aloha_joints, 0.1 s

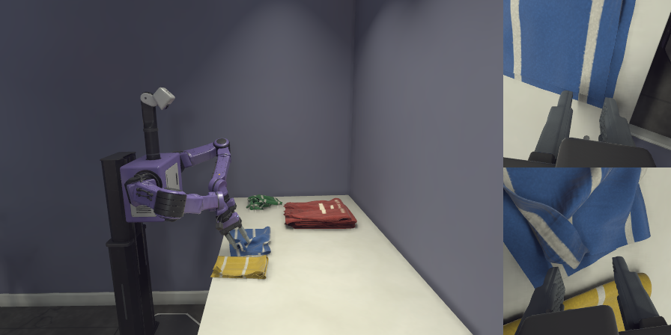R joints 99 56 65 134 -104 -84 21, 446 -163 855, 47 0 -88, 88 1 47, 50. L joints 108 36 58 133 -91 -80 35, 388 93 837, 32 1 -95, -95 -1 -32, 30. Torso joints 702. Base. Camera 559 -1463 1456, -4 98 -21, 100 4 -3
[1.880, 0.622, 1.016, 2.318, -1.585, -1.400, 0.618, 0.32, 1.729, 0.977, 1.139, 2.341, -1.808, -1.458, 0.362, 0.53, 0.702, 0.000, 0.000, 0.000]

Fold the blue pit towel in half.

[1.895, 0.628, 1.028, 2.323, -1.524, -1.399, 0.594, 0.36, 1.750, 0.984, 1.143, 2.355, -1.743, -1.474, 0.351, 0.58, 0.702, 0.000, 0.000, 0.000]
